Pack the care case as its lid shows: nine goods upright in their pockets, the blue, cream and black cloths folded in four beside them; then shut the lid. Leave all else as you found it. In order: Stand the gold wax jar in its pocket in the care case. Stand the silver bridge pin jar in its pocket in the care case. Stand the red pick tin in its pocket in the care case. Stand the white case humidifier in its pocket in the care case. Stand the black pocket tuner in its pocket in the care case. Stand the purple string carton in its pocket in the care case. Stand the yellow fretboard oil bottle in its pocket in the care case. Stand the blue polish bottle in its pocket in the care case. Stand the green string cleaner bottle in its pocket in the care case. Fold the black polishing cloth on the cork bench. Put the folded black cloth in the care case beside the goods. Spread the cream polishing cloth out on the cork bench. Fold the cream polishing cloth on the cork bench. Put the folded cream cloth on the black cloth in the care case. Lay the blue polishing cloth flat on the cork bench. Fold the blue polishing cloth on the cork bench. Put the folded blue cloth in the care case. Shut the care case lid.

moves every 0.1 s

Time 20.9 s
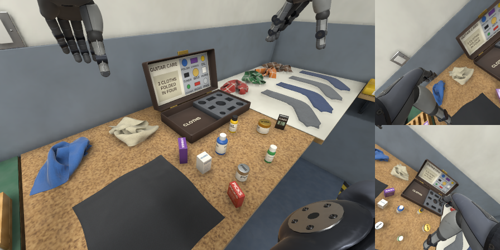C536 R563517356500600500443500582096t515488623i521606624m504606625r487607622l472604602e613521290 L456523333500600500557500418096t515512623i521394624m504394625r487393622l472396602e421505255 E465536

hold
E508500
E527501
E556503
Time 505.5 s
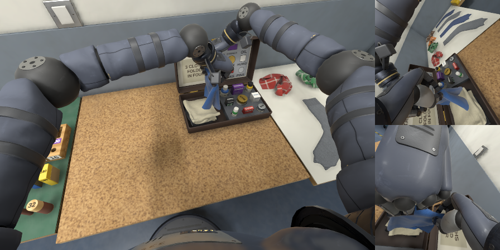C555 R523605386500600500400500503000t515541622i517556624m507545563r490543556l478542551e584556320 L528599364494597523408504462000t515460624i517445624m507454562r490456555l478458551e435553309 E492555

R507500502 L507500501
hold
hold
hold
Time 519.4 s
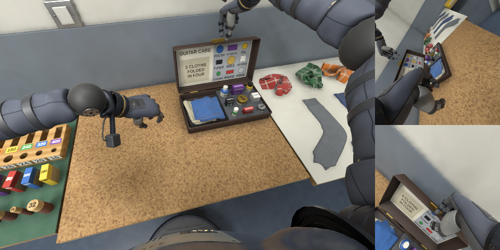C555 R537582415500600502463498593009t515530624i516565625m506544574r490540566l479539559e582540320 L469612328497597522409507459018t515476624i515430625m506456574r490460566l478461559e376562273 E492555

R494505535501512500500m500500501 L467505481498496499500
R495505530502510500500 L473504484
R496504521502508500500 L480503489499498500500
R499502511 L491502494
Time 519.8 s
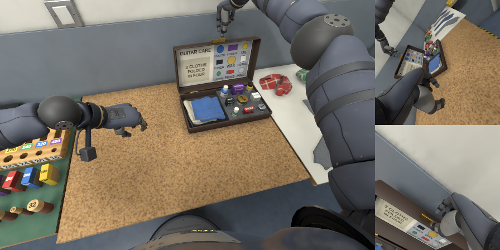C555 R536583427499600503477497597011t515528624i515566625m506544575r490540566l479540559e562542325 L458614321498598521411507456018t515476624i515430625m506456574r490460566l478461559e370561260 E492555

L498500498500499500500
hold
hold
L500500500
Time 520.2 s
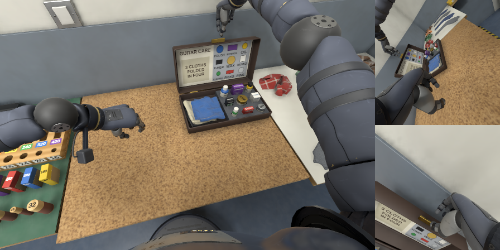C555 R535584428499600504478496598011t515528624i515566625m506544575r490540566l479540559e559543325 L457614321498598521411507455018t515476624i515430625m506456574r490460566l478461559e368561259 E492555

hold
R500501499i500499500
R501503499
R501506498t500501500
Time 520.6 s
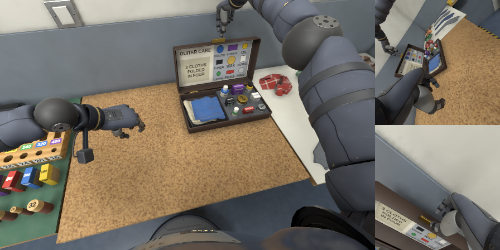C555 R536584427500600504478496597011t515528624i515566625m506544575r490540566l479540559e560543325 L457614321498598521411507455018t515476624i515430625m506456574r490460566l478461559e369561259 E492555

R500509497i500499500
R500510497t500503499i500497499m500500499
R501510497t500501500i500499500m500500499
R500508497t500503499i500497499
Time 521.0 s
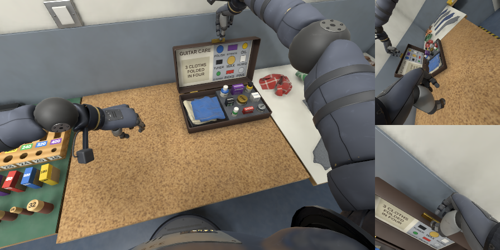C555 R536588426500600504478496597008t515530624i515564625m506544574r490540566l479540559e565545325 L457614321498598521411507455018t515476624i515430625m506456574r490460566l478461559e369561259 E492555

R501507497t500506499i501494499m500500498r500500498l500500499
R500504498t500499500i500500501m500500501r500500501l500499500
R501502499i500502501r500500501
hold
